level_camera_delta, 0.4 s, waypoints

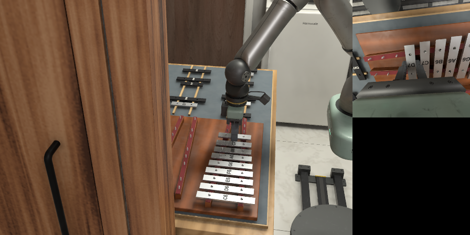R 167 793 1149, 0 100 0, -21 0 -98, 24. Base. Camera 1714, -2 53 85, 100 3 0

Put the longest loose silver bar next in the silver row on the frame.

R500504499501500500497 B500500500
